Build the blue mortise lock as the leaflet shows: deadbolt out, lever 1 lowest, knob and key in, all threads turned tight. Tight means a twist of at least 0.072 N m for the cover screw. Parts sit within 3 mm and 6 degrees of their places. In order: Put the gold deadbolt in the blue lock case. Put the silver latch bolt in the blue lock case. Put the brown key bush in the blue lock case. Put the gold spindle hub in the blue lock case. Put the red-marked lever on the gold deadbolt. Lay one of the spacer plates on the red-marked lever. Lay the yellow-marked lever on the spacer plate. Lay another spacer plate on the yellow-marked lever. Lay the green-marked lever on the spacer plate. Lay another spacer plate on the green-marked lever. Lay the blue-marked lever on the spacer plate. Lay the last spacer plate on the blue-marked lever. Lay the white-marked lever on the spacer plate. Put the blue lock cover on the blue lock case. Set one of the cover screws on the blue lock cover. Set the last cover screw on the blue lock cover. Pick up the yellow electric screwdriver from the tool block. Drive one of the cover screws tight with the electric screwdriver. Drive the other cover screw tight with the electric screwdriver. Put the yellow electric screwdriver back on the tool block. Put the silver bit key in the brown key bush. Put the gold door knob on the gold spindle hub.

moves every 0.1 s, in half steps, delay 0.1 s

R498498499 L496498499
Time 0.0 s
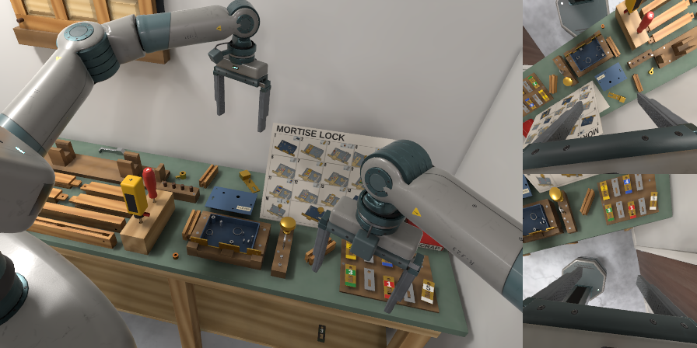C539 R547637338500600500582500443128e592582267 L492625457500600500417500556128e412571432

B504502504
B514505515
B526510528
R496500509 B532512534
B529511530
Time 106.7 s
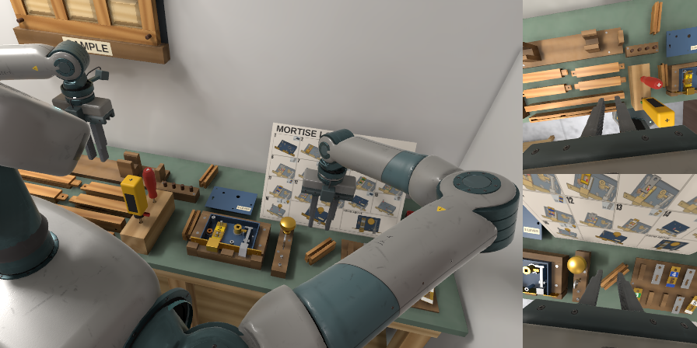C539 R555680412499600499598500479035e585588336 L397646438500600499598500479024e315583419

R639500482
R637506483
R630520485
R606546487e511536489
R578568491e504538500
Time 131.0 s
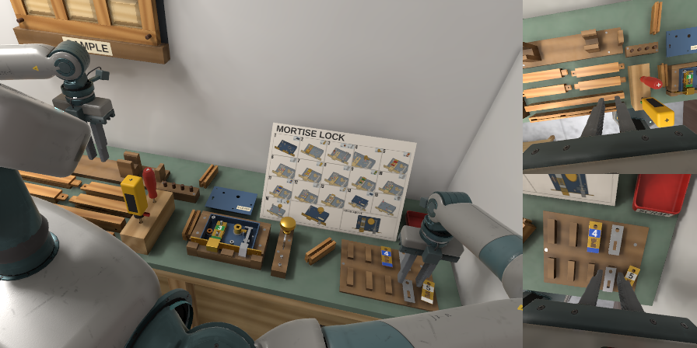C539 R607693379500600500598500478035e598597299 L397646438500600499598500479024e315583419

R501522496
R501520498
R499514497
hold
hold
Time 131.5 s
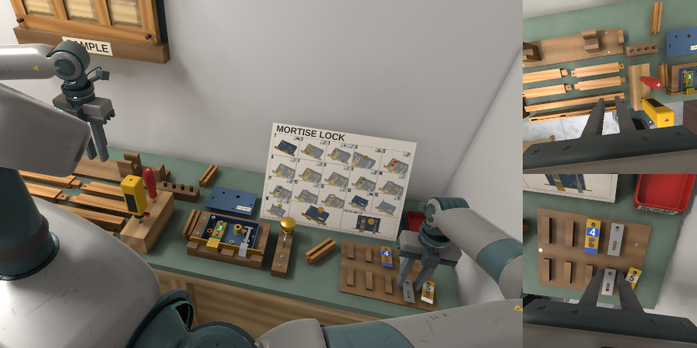C539 R607697379500600500598500478035e598599300 L397646438500600499598500479024e315583419

hold
R498498499500500500487
hold
hold
hold
hold
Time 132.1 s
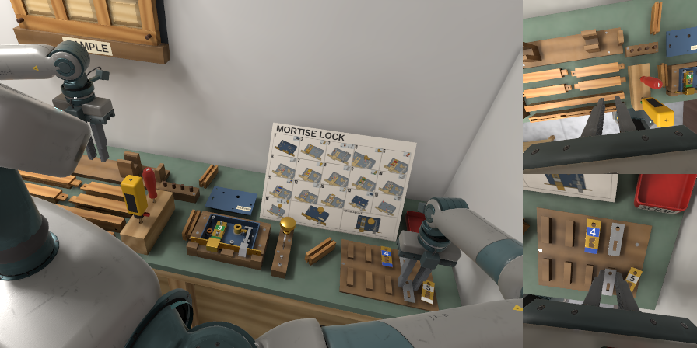C539 R607697379500600500598500478026e598599300 L397646438500600499598500479024e315583419

hold
R499488497
R499472497e499484497
R499442497e498470493
R494418500
R469408509
R437414519
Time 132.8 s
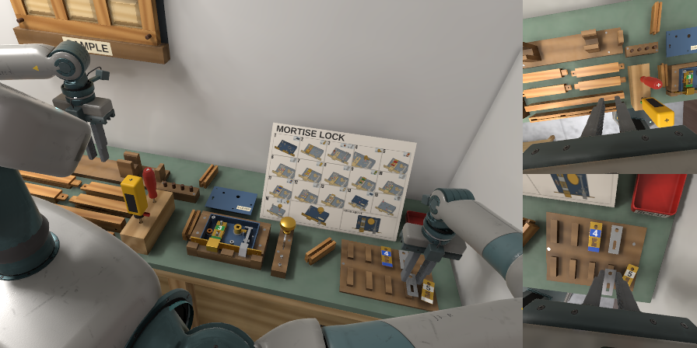C539 R606686379500600500598500478026e598594298 L397646438500600499598500479024e315583419

R403442530
R381468536e490474543
R369488540e487482562
R365496541e485484569
R365498541e481484572
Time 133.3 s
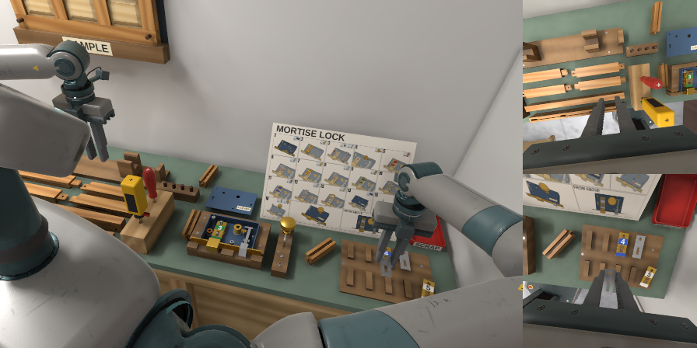C539 R583679387501600500598499478026e596589306 L397646438500600499598500479024e315583419

R365498541e478488580
R365498541e475488583
R364498543e470490591
R365500541e465490593
R365500541e456486599
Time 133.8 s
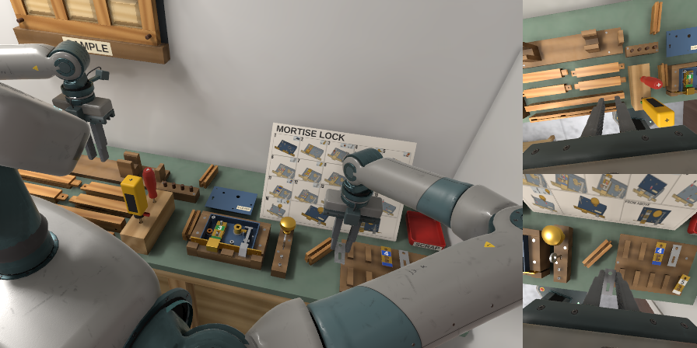C539 R558679395501600500598499478026e592586319 L397646438500600499598500479024e315583419

R367498541
R367498541
R367498541
R365498541e433496603
R365498541e428494601
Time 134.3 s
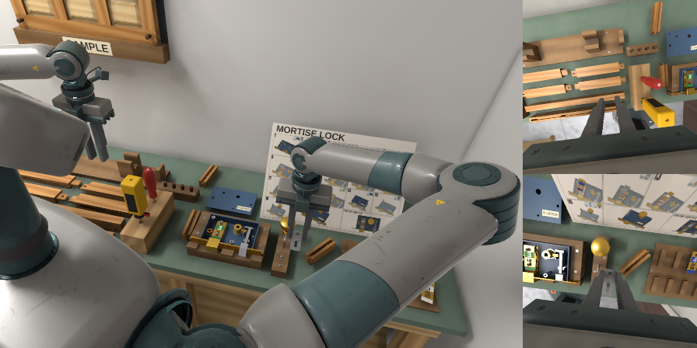C539 R528679405501600500598499478026e579584344 L397646438500600499598500479024e315583419

R365498541e422496599
R367498540e420500594
R367498540e414504591
R367498540e409504587
R367500540e403508585
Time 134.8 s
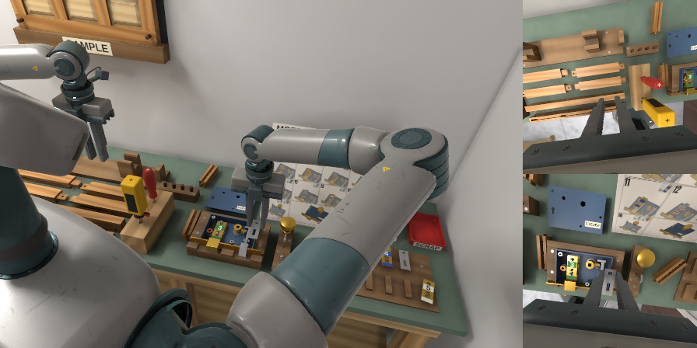C539 R500679414500600499598499478026e562583363 L397646438500600499598500479024e315583419

R379510537e407514576
R394520532e416518564
R428530520e440526546
R460532509
R487524501
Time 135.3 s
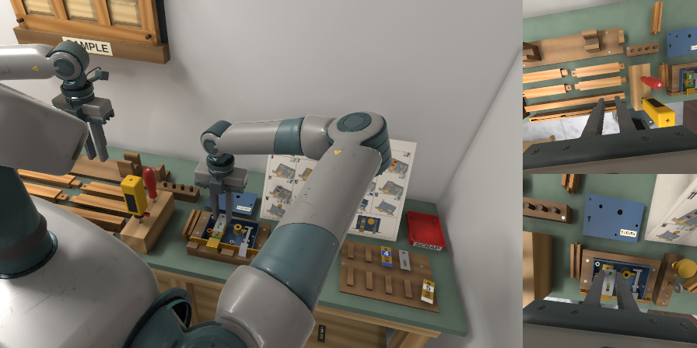C539 R480683420500600499598499478026e546586375 L397646438500600499598500479024e315583419

hold
hold
hold
hold
hold
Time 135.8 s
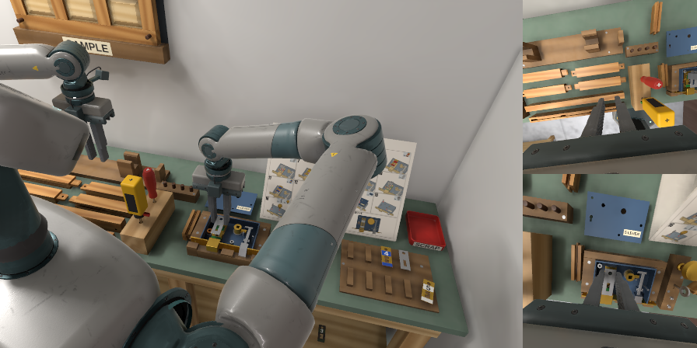C539 R480685420500600500598500478026e546587376 L397646438500600499598500479024e315583419

hold
R501498496
hold
R501498496
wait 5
R501502496
R501508496499498502500
R501516496
R501520496
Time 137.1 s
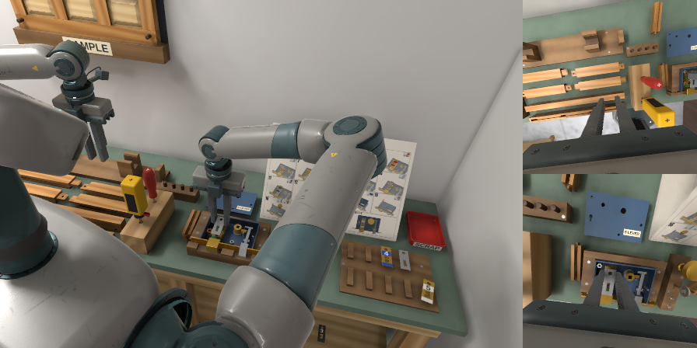C539 R480685420500600500598500479026e546588376 L397646438500600499598500479024e315583419

R501520496
R501516498
hold
hold
hold
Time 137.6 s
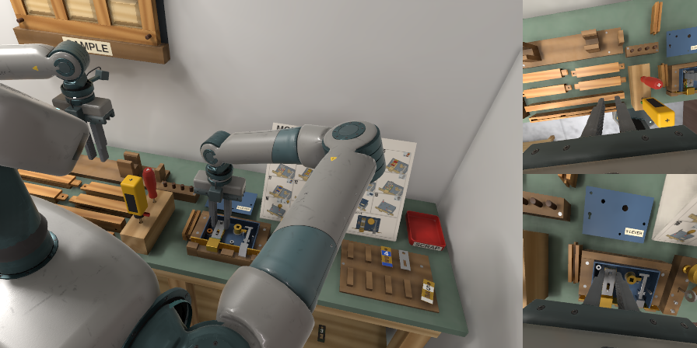C539 R480689420499600499598501479026e547591376 L397646438500600499598500479024e315583419

hold
R501498496500500500510
R501498496500500500503
hold
hold
hold
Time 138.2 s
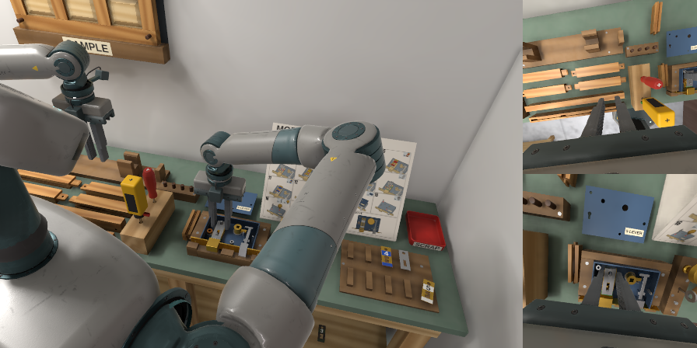C539 R480689420499600499598500479029e547591376 L397646438500600499598500479024e315583419

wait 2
R501488498
R501476498
R501460498
R506450496
R535450492
R571458488e548476463
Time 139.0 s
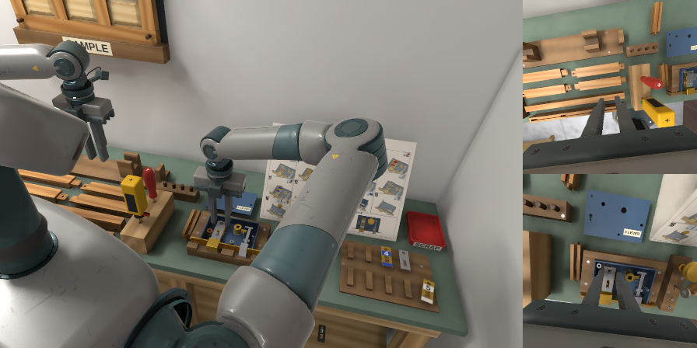C539 R481683420499600499598501479029e548587374 L397646438500600499598500479024e315583419

R608474485e573482444
R630486483500502500508e583488433
R640496480
R642498481
R642498481
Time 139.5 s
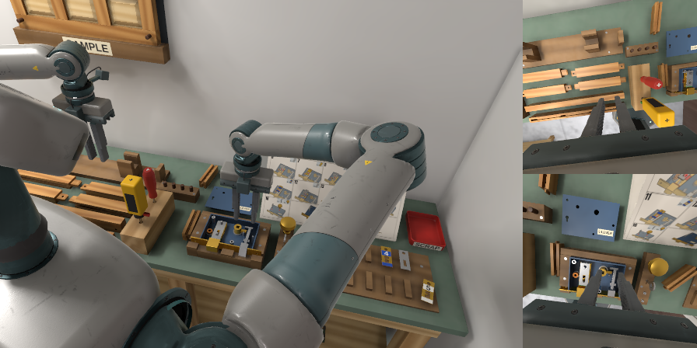C539 R504679417499600499598501479037e565584361 L397646438500600499598500479024e315583419

R644498482
R645498480e565506424
R645498480
R643498479
R644498482
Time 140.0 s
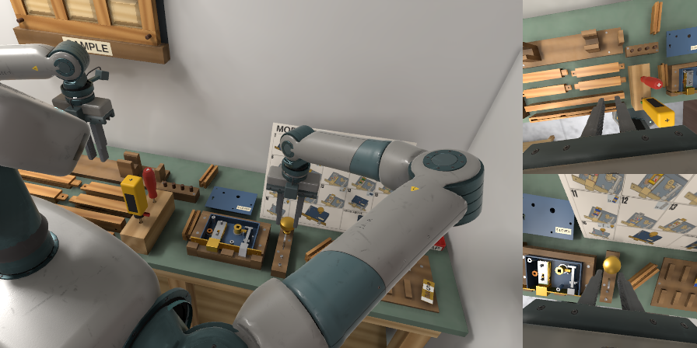C539 R533679414499600499598501478037e579586345 L397646438500600499598500479024e315583419

R644500482501500498500e541510436
R644500482
R642498481
R643498479
R645498480
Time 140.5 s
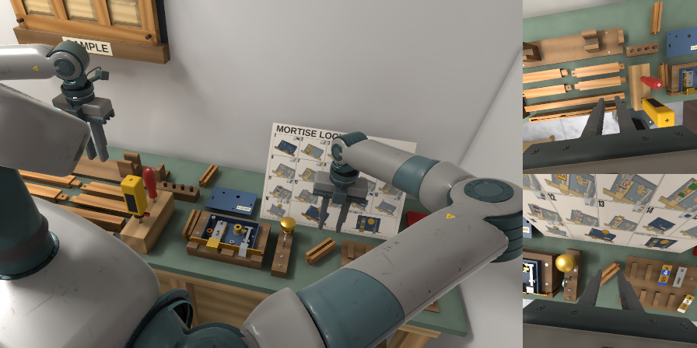C539 R562679411499600499598501478037e587589331 L397646438500600499598500479024e315583419

R645500480e520514458
R644506482e514518473
R637516482e510520478
R615542484
R586564488
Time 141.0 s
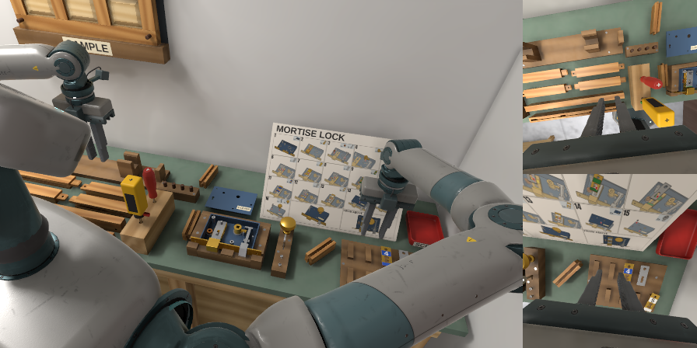C539 R591681407499600499598501478037e591593324 L397646438500600499598500479024e315583419

R550570491
R525558497
R507534498
hold
hold
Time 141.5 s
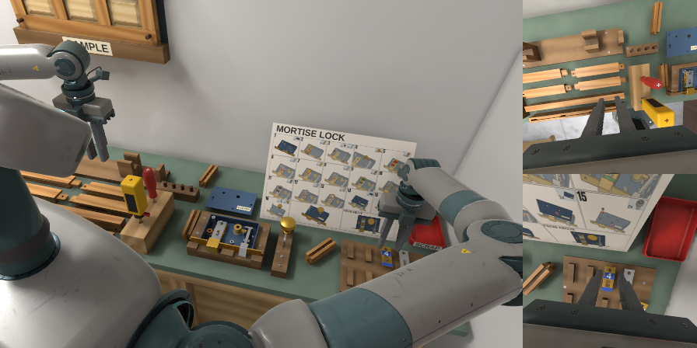C539 R600693406500600499598500478037e591600325 L397646438500600499598500479024e315583419

hold
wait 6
R498498499
hold
hold
R499508497
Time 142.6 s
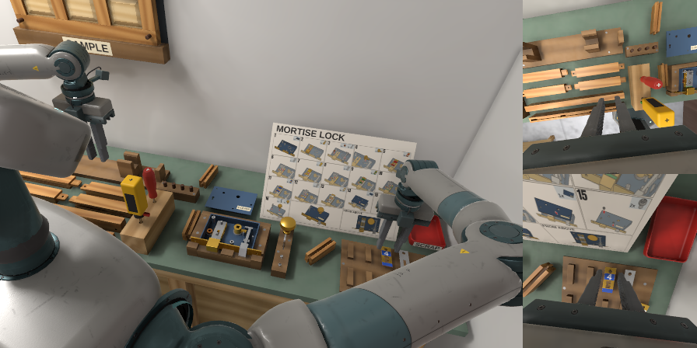C539 R600693406500600500598500478037e591600325 L397646438500600499598500479024e315583419

R500516496
R500524496
R499524497
hold
hold
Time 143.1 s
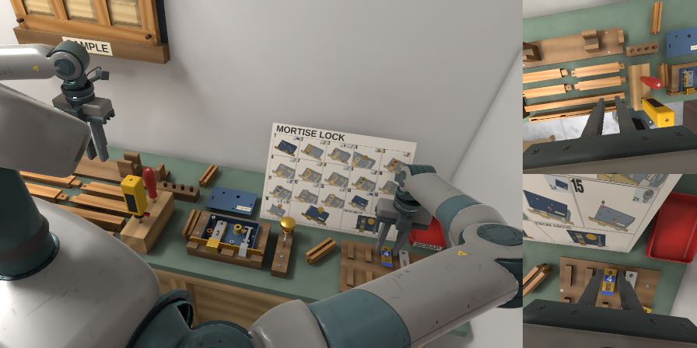C539 R600697406500600499598500478037e591602326 L397646438500600499598500479024e315583419

R501500498
R501498498502500501486
hold
hold
hold
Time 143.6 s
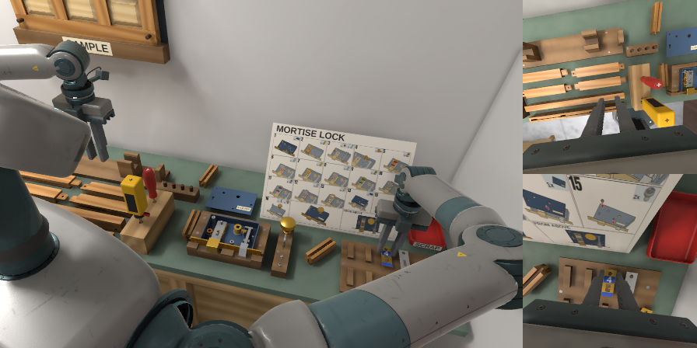C539 R600697406499600500598501478028e591602325 L397646438500600499598500479024e315583419

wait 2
R499488497e497490507
R499472497
R498444499
R493420497
R468408501
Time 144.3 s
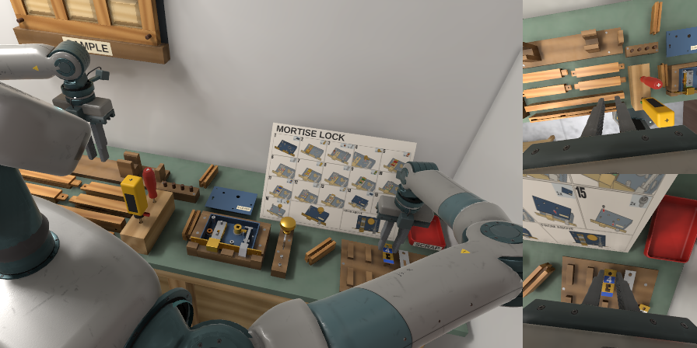C539 R600690406500600500598500479028e592598324 L397646438500600499598500479024e315583419

R437412504
R400440509498500499500e488456515
R378468511
R367488514
R361496516
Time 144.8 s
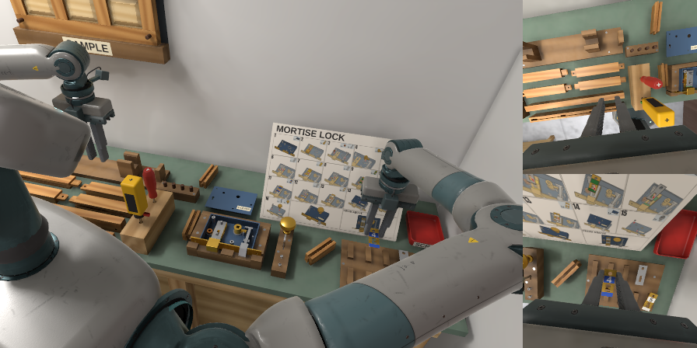C539 R581679408501600500598499478028e590590326 L397646438500600499598500479024e315583419

R360498513e476486546
R360498513e471484553
R360498513
R360498513
R360498513
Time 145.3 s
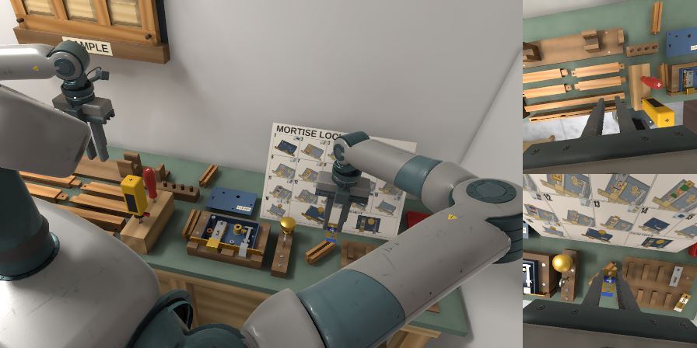C539 R553679412501600500598499478028e584587337 L397646438500600499598500479024e315583419

R360498513e457492567
R360498513e448490574
R360498513e444488575
R360498513e439494577
R362498514e435494576
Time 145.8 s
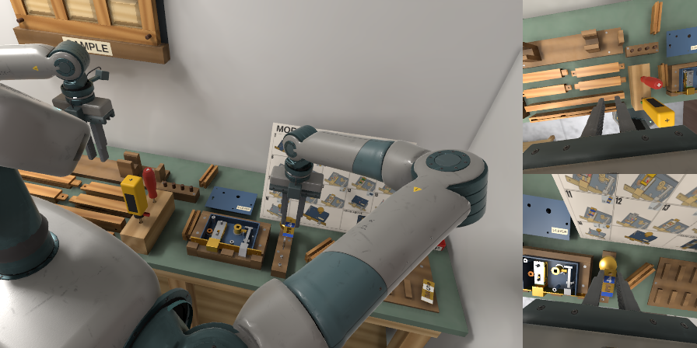C539 R524679415500600500598500478028e574585352 L397646438500600499598500479024e315583419

R363498512e428496577
R363498512501500503500e425496574
R361498511
R363500512
R374510512
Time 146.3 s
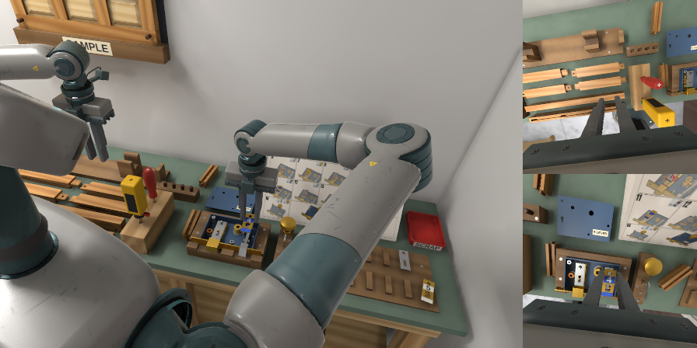C539 R495679418500600500598500478028e558584367 L397646438500600499598500479024e315583419

R389520509
R425530506
R459532501
R487524499
hold
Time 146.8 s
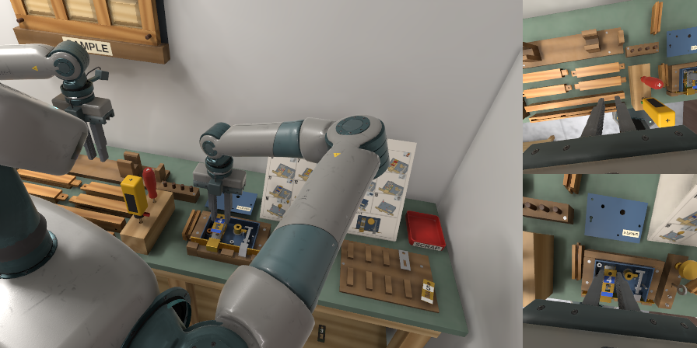C539 R480684420499600500598501478028e547588375 L397646438500600499598500479024e315583419

hold
hold
R499498497
hold
hold
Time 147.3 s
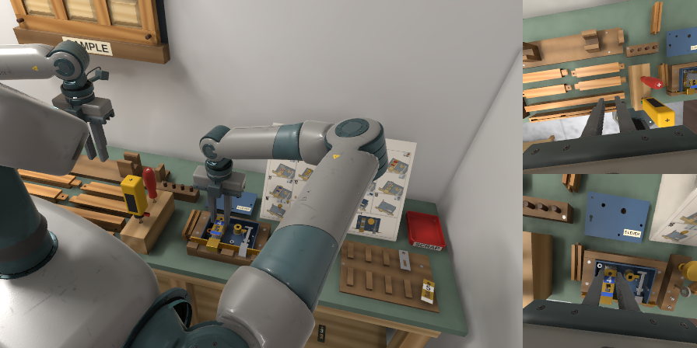C539 R480685420499600500598501478028e547588376 L397646438500600499598500479024e315583419

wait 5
R503498497
Re497496501
hold
hold
hold
R501500498498500499500
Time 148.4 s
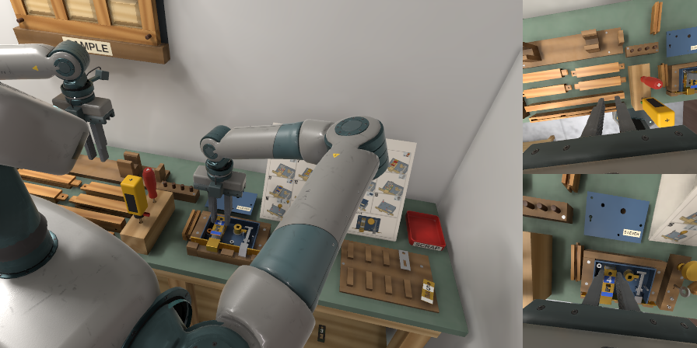C539 R480685420499600500598501478028e547588375 L397646438500600499598500479024e315583419

R501504496
R501512496
R501520496
R501520498
R501516498
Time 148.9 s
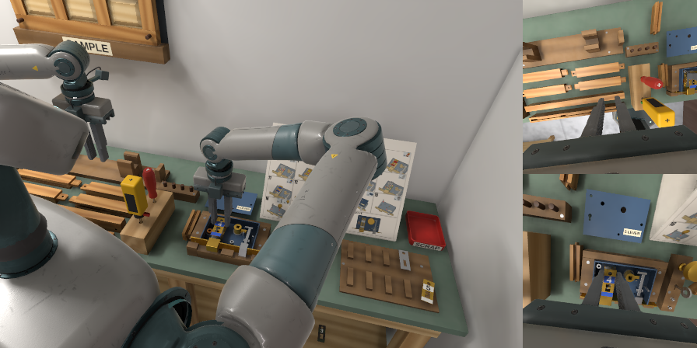C539 R480687420500600499598500478028e547590376 L397646438500600499598500479024e315583419

R501510498500500500500
hold
hold
R501498496
hold
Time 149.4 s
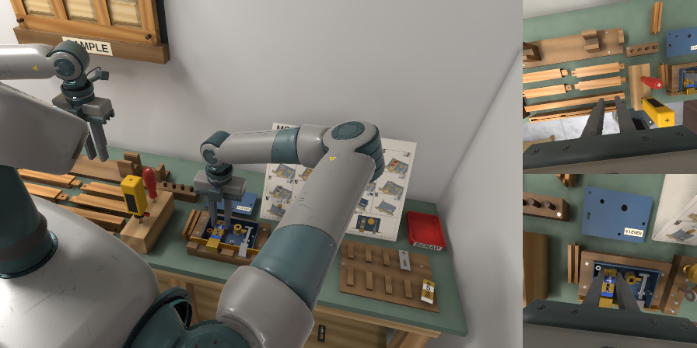C539 R480689420500600499598500478028e546591376 L397646438500600499598500479024e315583419

hold
R501498498500500500510
R501498498500500500504
hold
hold
hold
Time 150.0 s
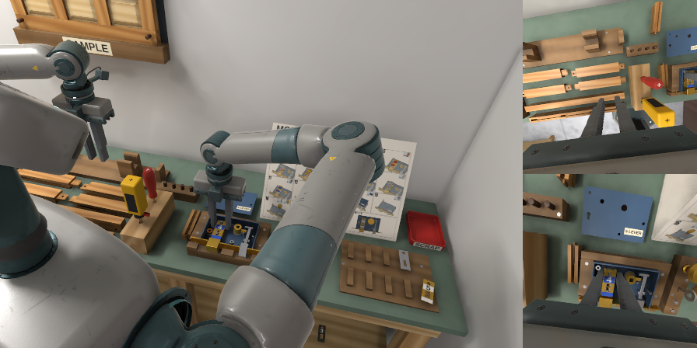C539 R480689420500600499598500478032e546591376 L397646438500600499598500479024e315583419

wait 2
R501488496
R501476496
R501458498
R506448496
R537450493
R575460488e552474460
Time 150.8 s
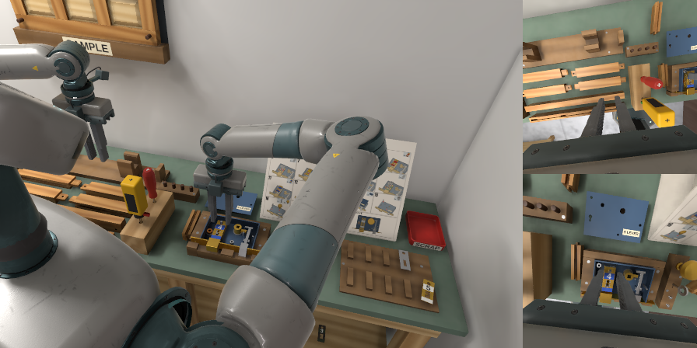C539 R482682420500600499598500478032e548586375 L397646438500600499598500479024e315583419

R611476484e575486443
R631486481500500500503e583492433
R641496479e588502426
R643498479e582504426
R643498479e578506423
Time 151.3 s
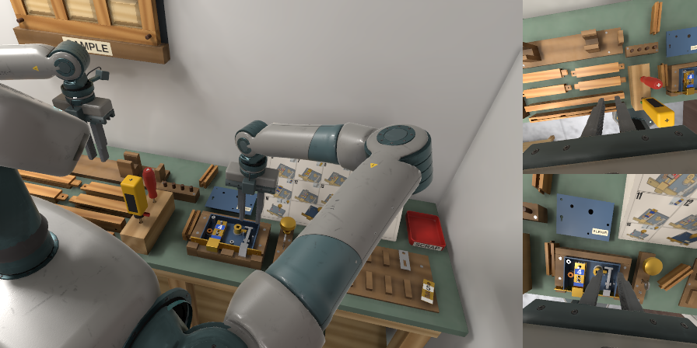C539 R507679417499600499598500479035e565584361 L397646438500600499598500479024e315583419

R643498479e572508423
R643498479e568510421
R645498480e561512425
R643498479e556512425
R645500480e549510429
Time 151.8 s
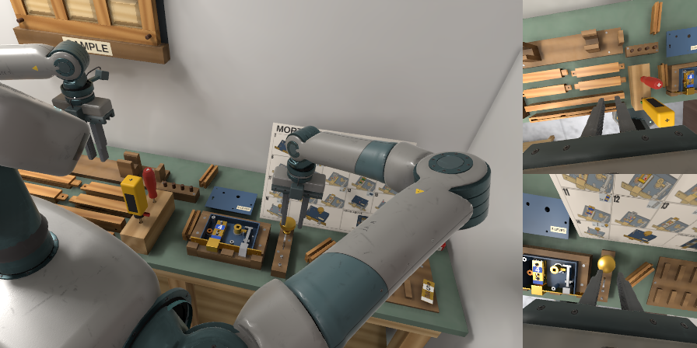C539 R536679413499600499598500479035e579586344 L397646438500600499598500479024e315583419

R643500479
R645498480
R643498479
R643498479503500499500e531518446
R643500479e525512452
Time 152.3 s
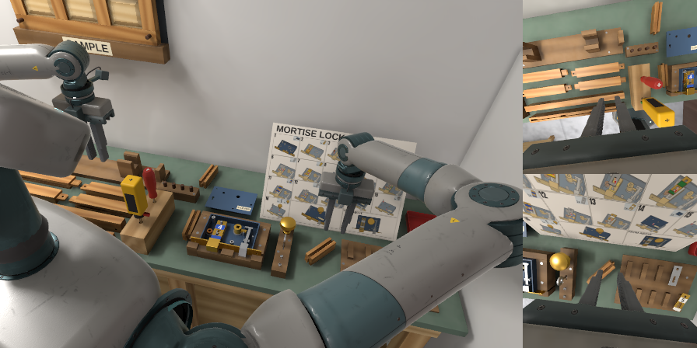C539 R566679409499600499598501479035e588589331 L397646438500600499598500479024e315583419

R645498480
R645500478
R643498479
R641506479
R636516481e504524495
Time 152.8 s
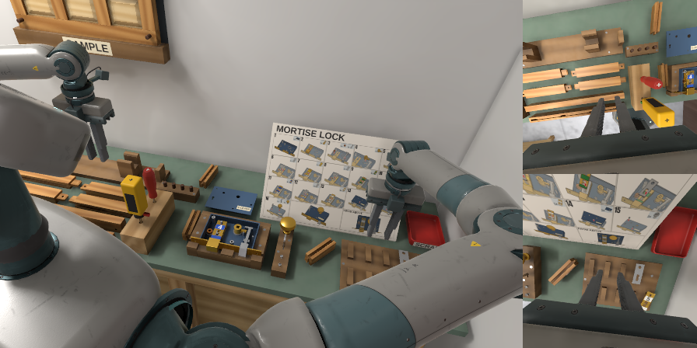C539 R595679406499600500598501479035e592593323 L397646438500600499598500479024e315583419

R613544483
R584568487
R550572491
R524558494
R508534497
